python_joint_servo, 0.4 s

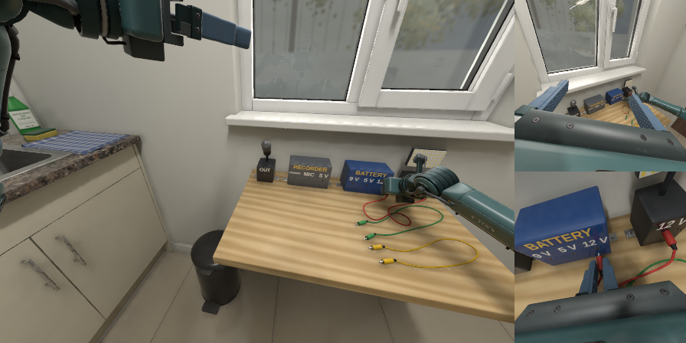R joints 49 62 -44 87 -134 55 36, 622 -465 49, 73 -16 -67, -22 -98 -1, 11. L joints 91 36 -36 117 -112 69 25, 446 54 468, 70 -71 -11, -72 -68 -18, 110. Torso joints 252. Base. Camera 120 -2 425, 86 -2 -50, -2 -100 0
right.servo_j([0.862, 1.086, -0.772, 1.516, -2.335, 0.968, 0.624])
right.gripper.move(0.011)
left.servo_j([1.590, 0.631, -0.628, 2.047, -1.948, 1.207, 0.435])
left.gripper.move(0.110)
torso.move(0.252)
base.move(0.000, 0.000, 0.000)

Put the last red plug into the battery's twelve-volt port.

right.servo_j([0.887, 1.056, -0.775, 1.469, -2.332, 0.967, 0.594])
right.gripper.move(0.000)
